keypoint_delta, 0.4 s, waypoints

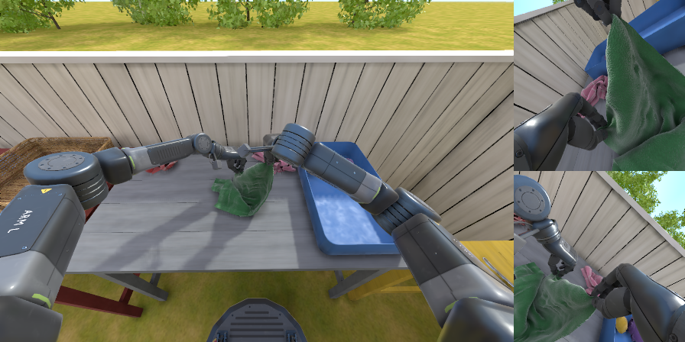R 40 381 428, -3 97 22, -14 -22 96, 0, tips 15 40 124, 22 52 126, 4 51 126, -13 47 121, -28 49 109. L -73 515 517, 13 99 10, -85 16 -50, 3, tips 14 -33 125, 21 -51 126, 5 -51 126, -13 -47 121, -28 -49 109. Base. Head 0 43. Camera 1387, 0 71 70, 100 0 0

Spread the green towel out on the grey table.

R516467498495497513494495512t504532482i497479489m501490494r500500500l500501500 L469444476521496519509494520t506462482i498523489m500511494r500500500l500500500 B500500500
